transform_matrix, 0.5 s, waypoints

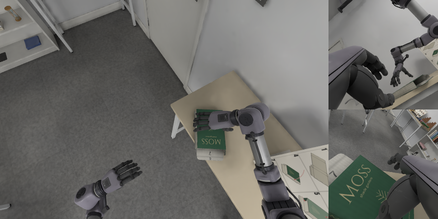R 370 -257 51, 0 0 -100, 19 98 0, 96, tips 15 -37 107, 29 130 106, 5 131 107, -19 131 103, -45 123 84. L 229 108 63, 32 -86 -40, -14 38 -92, 39, tips 15 -20 124, 23 -74 126, 5 -74 125, -13 -75 122, -34 -75 110. Base. Head -8 69. Camera 215 -8 792, 36 -5 -93, -14 -99 0
right matrix: -0.982 0.187 0.000 0.370 0.187 0.982 0.003 -0.257 0.000 0.003 -1.000 0.051; gripper: 0.096; thumb: 0.015 -0.037 0.107; index: 0.029 0.130 0.106; middle: 0.005 0.131 0.107; ring: -0.019 0.131 0.103; little: -0.045 0.123 0.084
left matrix: -0.938 -0.140 0.318 0.229 -0.348 0.378 -0.858 0.108 0.000 -0.915 -0.403 0.063; gripper: 0.039; thumb: 0.015 -0.020 0.124; index: 0.023 -0.074 0.126; middle: 0.005 -0.074 0.125; ring: -0.013 -0.075 0.122; little: -0.034 -0.075 0.110
base: 0.000 0.000 0.000
head: -0.139 1.200

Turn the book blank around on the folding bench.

right matrix: -0.981 0.193 -0.003 0.369 0.193 0.981 0.000 -0.255 0.003 -0.001 -1.000 0.024; thumb: 0.015 -0.038 0.107
left gripper: 0.040; thumb: 0.015 -0.019 0.124; ring: -0.013 -0.075 0.121
head: -0.133 1.200
